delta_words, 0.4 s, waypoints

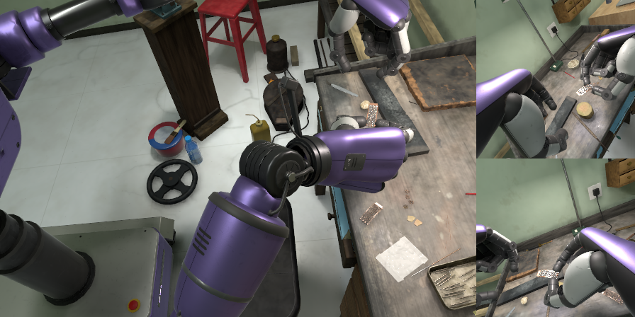R 208 638 523, 26 56 79, 94 3 -33, 4, tips 29 60 195, 31 101 198, 11 79 109, -17 75 98, -39 73 89. L 214 603 661, -4 99 -10, -91 0 42, 35, tips 26 -39 207, 27 -125 208, 11 -76 130, -17 -71 116, -37 -68 104. Camera 808, -12 81 58, 99 15 0

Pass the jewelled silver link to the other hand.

done
